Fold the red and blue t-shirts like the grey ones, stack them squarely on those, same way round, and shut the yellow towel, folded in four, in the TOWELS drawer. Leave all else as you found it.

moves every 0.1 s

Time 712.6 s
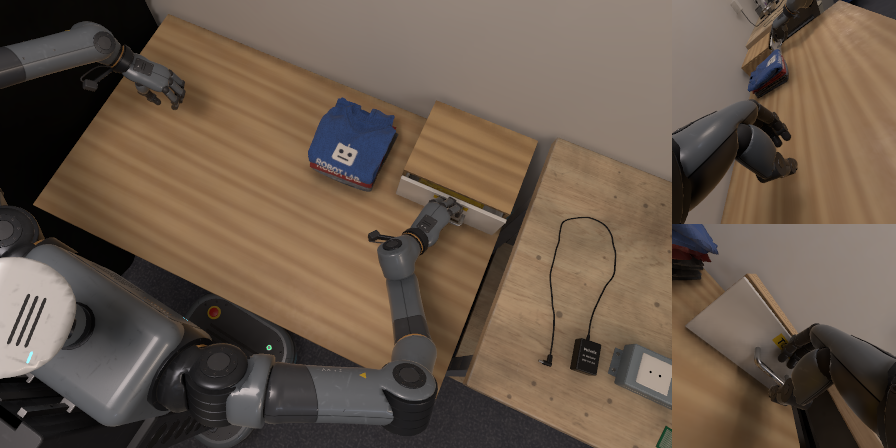C573 R571781342550584522546453576039t517519623i526574625m506574625r485575621e533700240 L397761415500600500401500513028t517476623i526431624m506431624r485431621e322679359

R502500505m500501500
R503500506
R503500507
R503500507
R503500505
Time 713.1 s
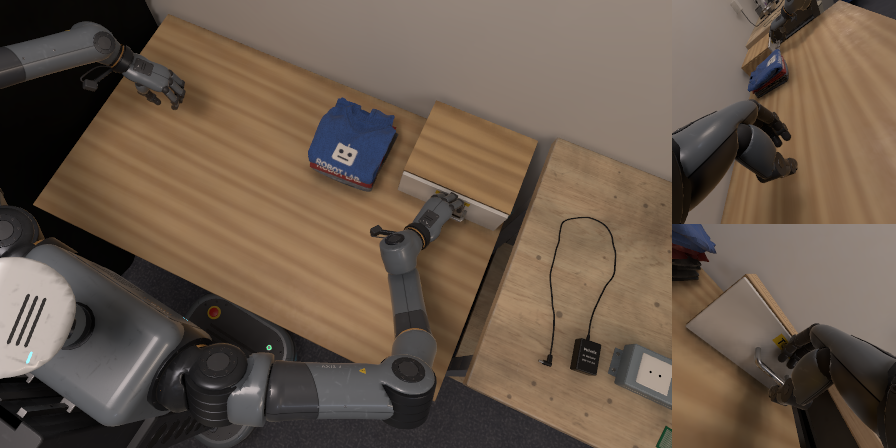C573 R572781346550584522546453576038t517519623i526574625m506574624r485575621e533701243 L397761415500600500401500513028t517476623i526431624m506431624r485431621e322679359

R502500504
hold
Rm500503501
Rm500504501
hold
R501500501t500497500i500504500m500508501r500503500 Lt500503500i500497500m500497500r500496500
R498500496t500492500i501511500m500515500r499508500 Lt500509500i501491500m500491500r499491500
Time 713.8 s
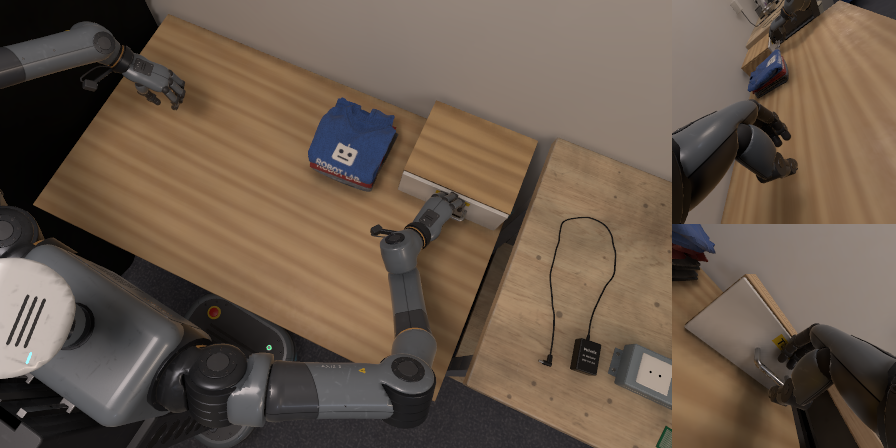C573 R572781346550584522546453575040t517518623i526575624m506574624r485576621e533701243 L397761415500600500401500513031t517477623i526429624m506429624r485429621e322679359

R495500490t500487500i502519500m500518501r499513500 Lt500514500i501486500m500486500r499488500
R494499485t500483500i502519500m500525499r499516500e500491489 Lt500517500i502484500m500484500r499486501
R493499483t500483501i501515500m500527498r498517500 Lt500518500i502483500m500483500r499484500
R492498483t501485500i501510500m500517499r499516500 Lt500518500i502483500m500482500r498482500
R492498484t500487498i501507500m500507500r499514500 Lt501515499i501487500m500482500r498482499
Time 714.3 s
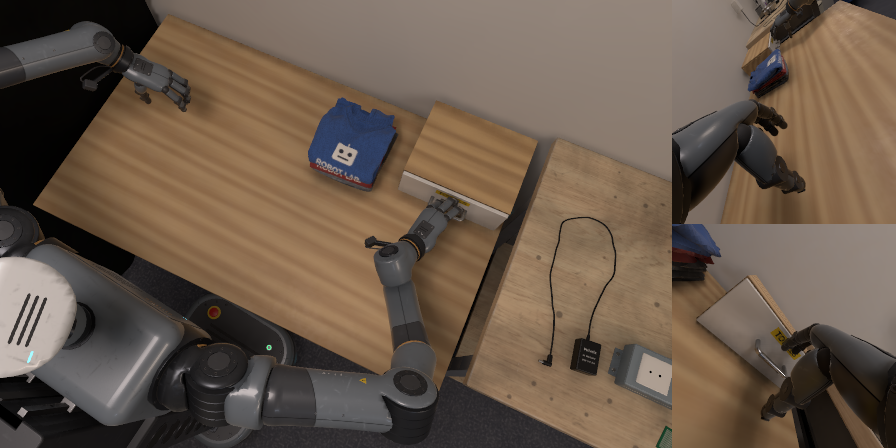C573 R568780338550584522546453576094t517494624i529601625m506608624r483601621e532698238 L397761416500600500401500512084t516504624i528403625m506403625r483404621e322679358

R493498484499500501500i500505500m500500501 Lt500512498i501491500m500487500r499489500
R493497483498500502500i500504499 Lt500507498i500495499r499493500
R491494482497501503500i500503499 Li500496499r500496500
R491491482497501504500
R491488483496501504500
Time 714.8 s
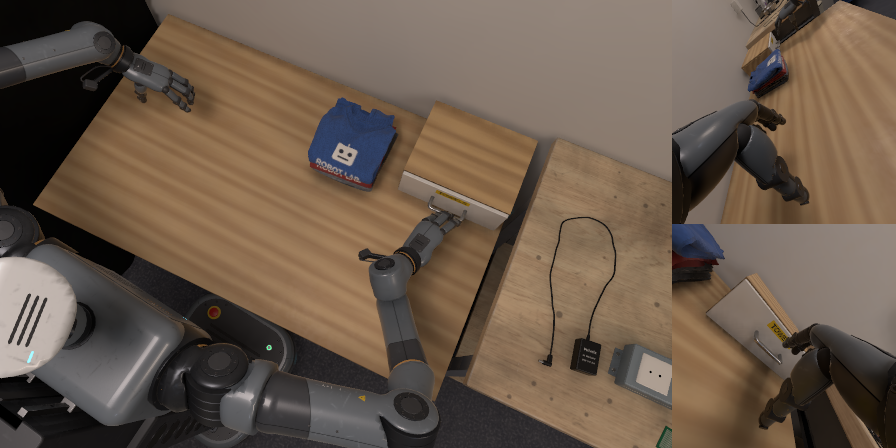C573 R564777329546587518548458577096t517488622i529606624m506608625r482607621e531692230 L397761416500600500401500512096t517513622i529396624m506393625r482393621e322679359

R491486484496501504500
R492486485496501504500
R493486486496500504500
R493486488496500504500
R494485489495501504500
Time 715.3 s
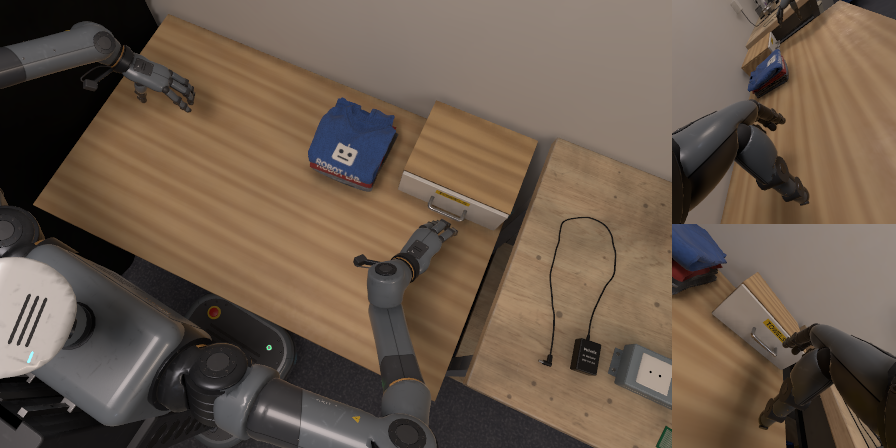C573 R559769320539591510552469579096t517488622i529606623m506607625r482607621e528684221 L397761416500600500401500513096t517513622i529394624m506393625r482393621e322679359

R495485490495501504500
R496484492496501504500
R496484493496501504500
R496484493496501504500
R497485493496501504500
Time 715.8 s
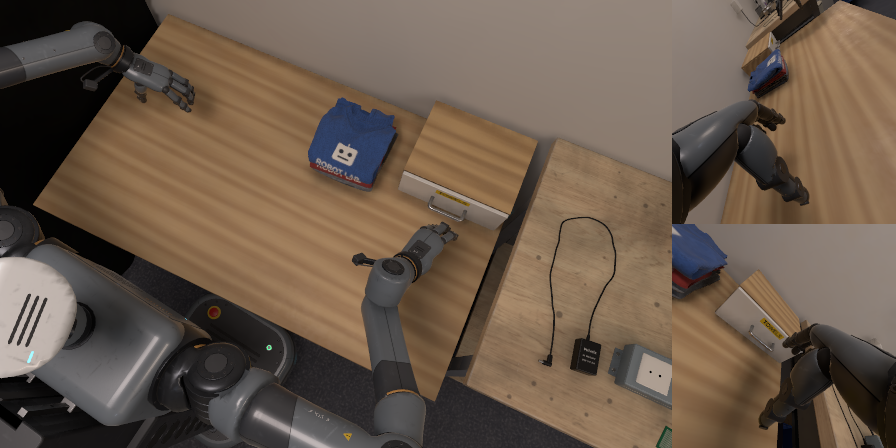C573 R557760315532595502556479580096t517488622i529606623m506607625r482607621e524677216 L397761416500600500401500513096t517513622i529394624m506393625r482393621e322679359

R498486495497501504500
R498491497
R500496499499500500500
hold
hold
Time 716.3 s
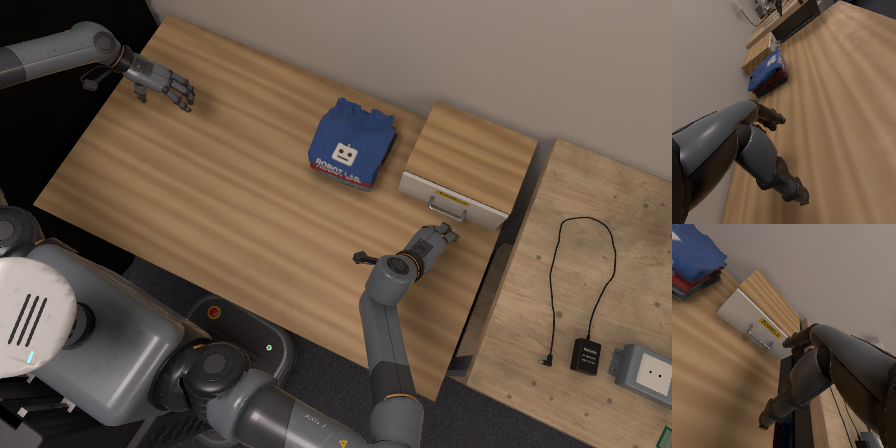C573 R556757314530595500556483581096t517488622i529606623m506607625r482607621e523675214 L397761416500600500401500513096t517513622i529394624m506393625r482393621e322679359

hold
hold
hold
hold
hold
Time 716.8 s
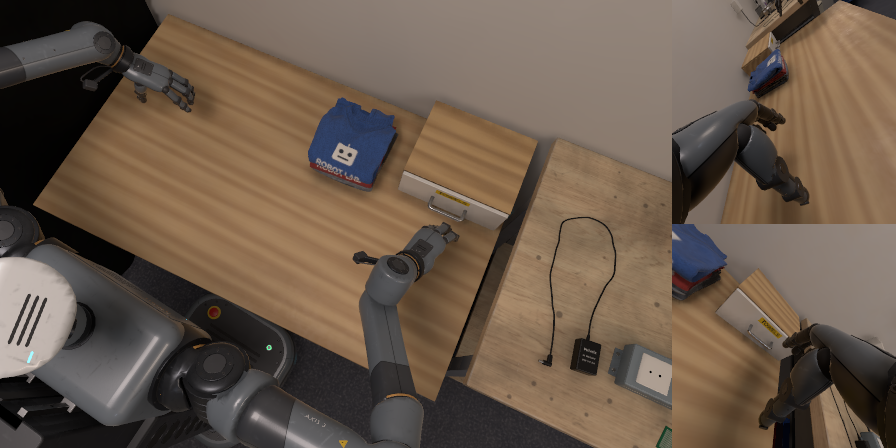C573 R556757314530595500556483581096t517488622i529606623m506607625r482607621e523675214 L397761416500600500401500512096t517513622i529394624m506393625r482393621e322679359

hold
hold
hold
hold
hold
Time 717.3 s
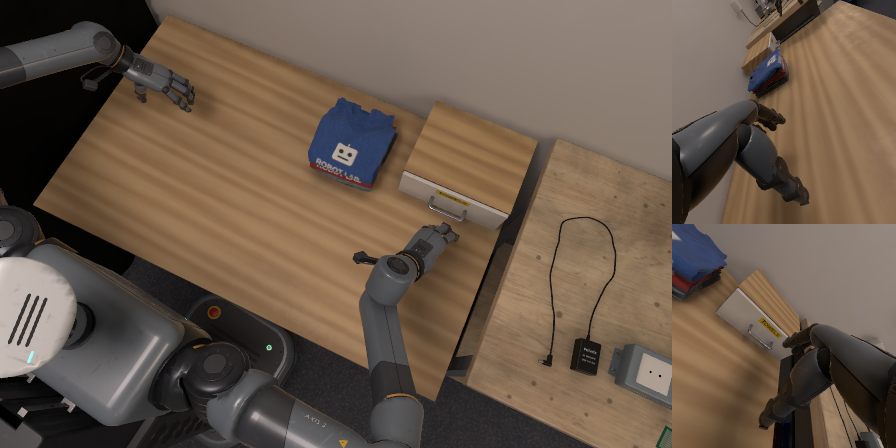C573 R556757314530595500556483581096t517488622i529606623m506607625r482607621e523675214 L397761416500600500401500512096t517513622i529394624m506393625r482393621e322679359

done
